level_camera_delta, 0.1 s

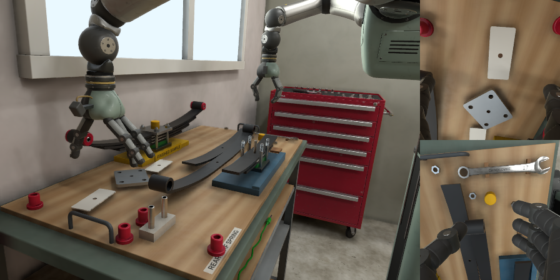R 242 152 1286, 1 100 0, 91 -1 -41, 54, tips 0 -37 145, 23 35 147, 0 35 147, -23 35 146. L -225 220 645, 0 100 -1, -96 1 28, 126, tips 0 75 145, 23 -102 129, 0 -74 147, -23 -102 129. Base. Camera 343, 1 26 97, 100 -5 0

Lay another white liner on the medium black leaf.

R500500500500500500501t500501500i500500500m500501500r500501500 L480527494500500501491t500491500i500500500m500509500r500500500 B500500500
